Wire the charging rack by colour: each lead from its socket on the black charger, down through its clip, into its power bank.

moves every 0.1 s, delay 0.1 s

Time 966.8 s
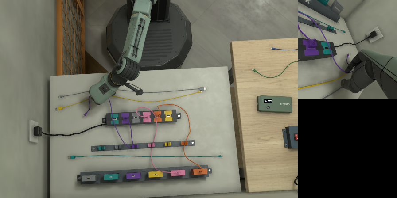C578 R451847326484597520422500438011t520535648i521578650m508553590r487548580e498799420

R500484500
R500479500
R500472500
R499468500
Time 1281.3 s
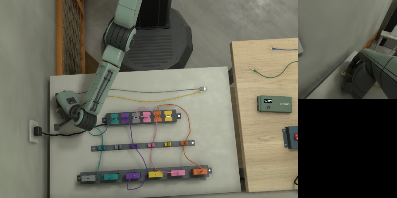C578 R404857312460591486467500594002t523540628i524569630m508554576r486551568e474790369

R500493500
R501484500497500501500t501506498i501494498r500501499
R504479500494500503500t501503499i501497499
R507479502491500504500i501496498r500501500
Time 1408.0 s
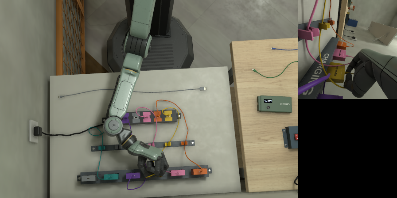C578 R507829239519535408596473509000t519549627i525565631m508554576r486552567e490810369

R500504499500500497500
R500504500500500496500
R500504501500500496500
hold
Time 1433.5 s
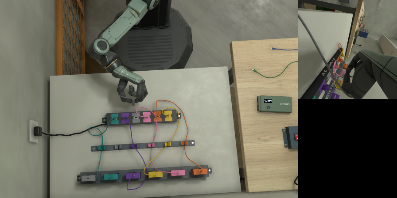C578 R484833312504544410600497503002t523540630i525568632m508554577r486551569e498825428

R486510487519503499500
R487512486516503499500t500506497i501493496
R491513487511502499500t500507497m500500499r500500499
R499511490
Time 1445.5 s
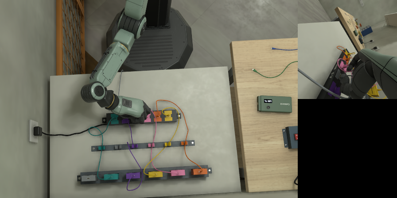C578 R487843299512592462599489505009t524536629i524576631m508552590r486549579e483813391

Rt495500500
hold
hold
hold
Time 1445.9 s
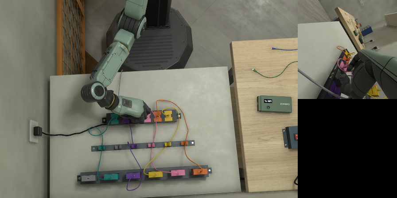C578 R487843299512592462599489505009t523536629i524576631m508552590r486549579e484813391

R500499496t497501500i500498500
R500500494t499505500i501495500
R500499493
R499499493i500495500
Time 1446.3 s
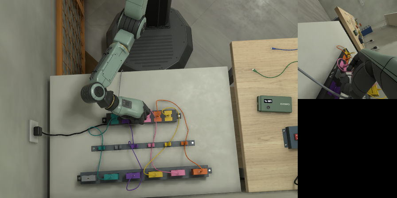C578 R487843298512592462599489505005t526538629i525572631m507552590r486549579e483812390

Rt497498500i500495500
Ri500495500
Ri500494499
Ri501494499
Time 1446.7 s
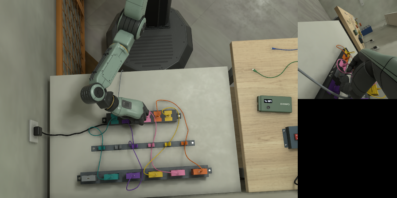C578 R487843298512592462599489505004t526537629i524567631m508552589r486549579e483812390

Ri501494499
Rt496501499i500499499
Rt497505498i501496497m500500499r500500499
Rt497511496i501492495m500500496r500500496
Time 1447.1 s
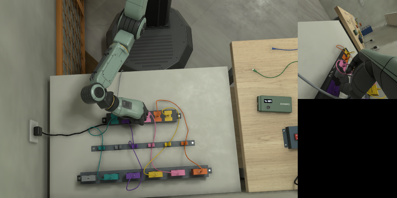C578 R487843298512592462599489505002t526538628i525565631m508552589r486549579e483812390

Rt498515494i503487492
Rt498515494i503487492m500500496r500500496
Ri503487492m500500496r500500497
Rr500500497
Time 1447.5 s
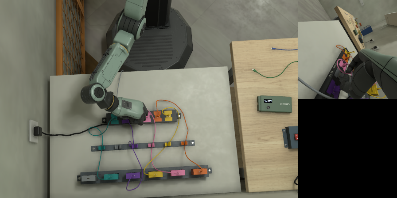C578 R487843298512592462599489505000t526541628i525564630m508552584r486549574e483812390

Rt498514494i503486492m500500496r500501497
Rm500500496r500501497
Rr500501497
Ri503485491m500500497r500501497
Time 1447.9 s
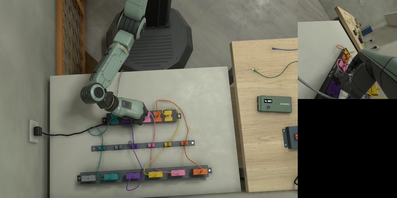C578 R487843298512592462599489505000t526541628i525564631m508552579r486550570e483812390

Rt498515493m500501497r500501497
R501501496r500501498
Rm500501498r500501499
R502502496
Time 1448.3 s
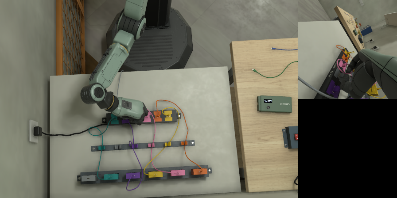C578 R487843298512592462599489505000t526541628i525564631m508554577r486551568e483812390

R503503496
R504504497
R504504496
R504504496
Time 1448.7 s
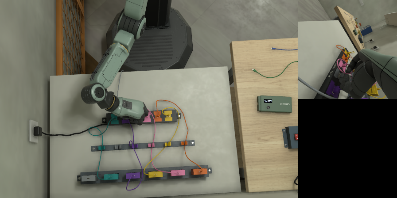C578 R488843298512592461599489504000t526541628i525563631m508554576r486551568e483812390

hold
hold
R502503497
R502502498
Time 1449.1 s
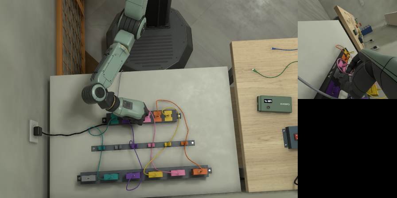C578 R488843298512592462599489504000t526541628i525563631m508554576r486551568e484812390

R503502499
R503502499
hold
R502501500
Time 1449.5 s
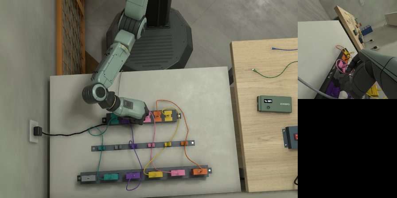C578 R488843298512592461599489505000t525542628i525563632m508554576r486551568e484813390

hold
hold
hold
hold
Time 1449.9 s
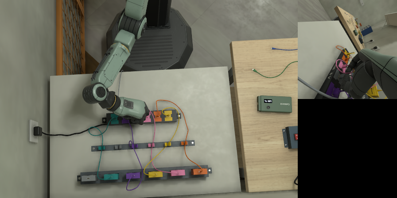C578 R489843298512592462599489505000t525542628i525563632m508554576r486551568e484813390

R501503499
R501504500500499499500
R500506500500499498500
R499508500500500497500
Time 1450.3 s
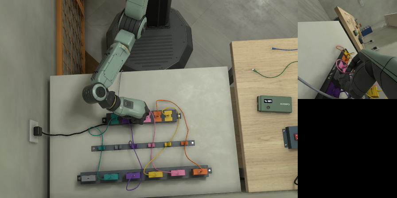C578 R489843298513591461599488505000t525543627i525564632m508554576r486551568e484813391

R499509500501500497500
R499510500501499498500
hold
hold
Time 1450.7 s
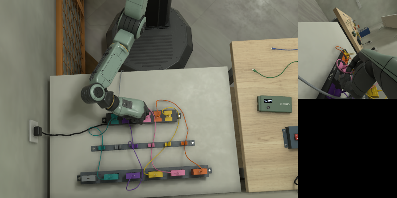C578 R489844299516591461599485505000t524544627i525564632m508554576r486551568e483813391

hold
hold
hold
hold
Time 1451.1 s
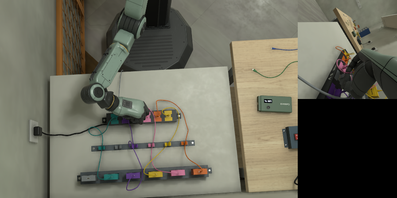C578 R489844299516591461599485505000t524544627i525565632m508554576r486551568e483813390

hold
R498510499
R497510499
R497510499
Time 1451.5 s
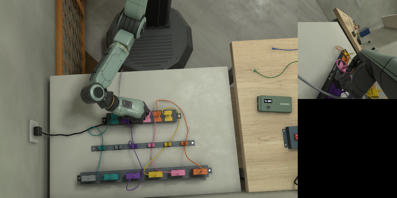C578 R489844299516591461599485505000t524544627i525565632m508554576r486551568e483813390

R496511499
hold
hold
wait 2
R497511499500500498500
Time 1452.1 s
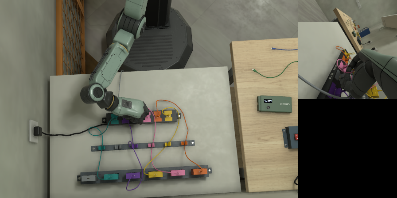C578 R489844299516591461599485506000t524545627i525565632m508554576r486551568e483812390

R496511498501500497500
R496511498501500496500
R497511499500500495500
R497511499500500496500
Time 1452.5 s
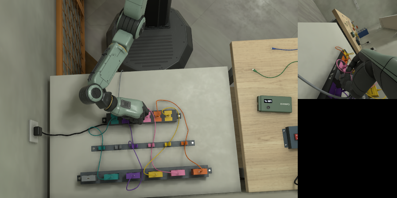C578 R488844298521590461598479505000t524545627i525566632m508554576r486551568e482812390

R497511499501499497500
R498511498501499498500
R498511498
hold
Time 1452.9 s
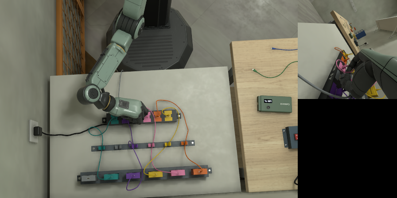C578 R488844298524589462597477506000t524546626i525566632m508554576r486551568e481812390

R498511499501500499500
hold
hold
hold
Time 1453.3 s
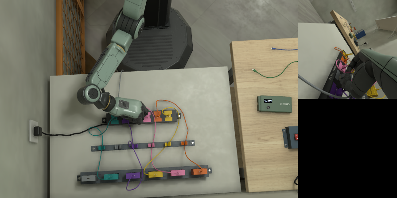C578 R488844298524589462597477505000t524546626i525566632m508554576r486551568e481812390

R497512498
hold
R496513498
hold
R496513498
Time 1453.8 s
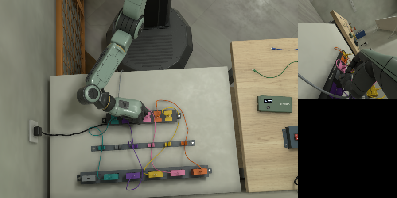C578 R488844298524589462597477505000t524546627i525567632m508554576r486551568e481812390

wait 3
R497512498
R497511498
R498508498
R499506498
R499503498500500499500
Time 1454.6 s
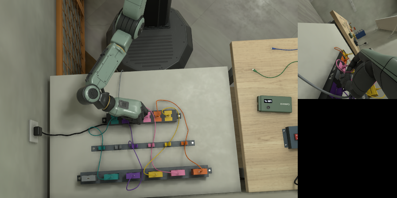C578 R488844298523590462597477505000t524546627i525566632m508554576r486551568e481812390

R500501498500501499500
R500501499500505500500i503482489
R499500499500509501500
R499500499500512501500
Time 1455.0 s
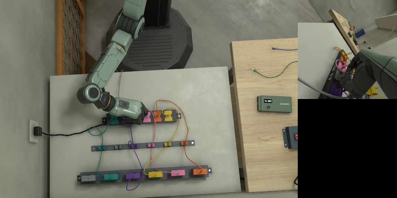C578 R488844298521590461597477499000t524545627i525565633m508554576r486551568e483814393

R499501500500514501500t501512494i503482488
R499501500500514502500
R499501499500515502500
R499501499500515502500
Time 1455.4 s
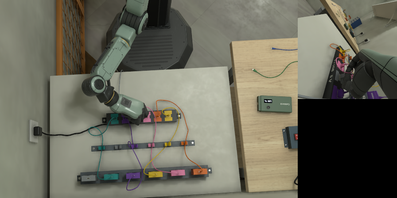C578 R488843298510590459596480479000t523545627i525563631m508554576r486551568e487818400

R499501499500514502500
R499501499499512502500
R499501499499509501500
R499501498500505500500
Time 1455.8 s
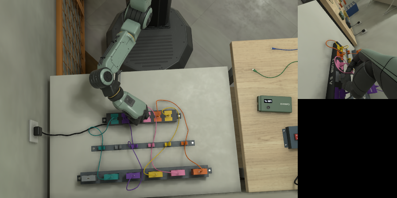C578 R487843299499591458590483460000t522545628i525563631m508554576r486551568e490820406

hold
hold
hold
hold
